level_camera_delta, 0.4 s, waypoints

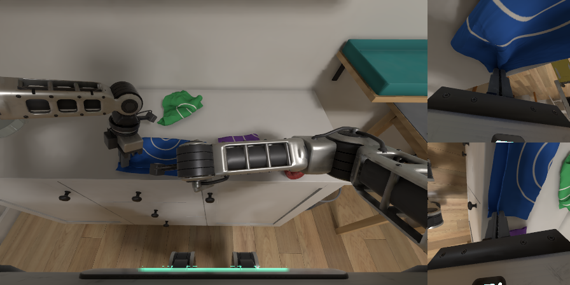R -46 454 237, -7 91 42, -34 -41 84, 2. L -266 458 258, -32 91 -27, 65 0 -76, 2. Base. Head 0 54. Camera 1284, 0 81 58, 100 0 0

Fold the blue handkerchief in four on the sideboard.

R499503497500500500498 L501502498500500500498
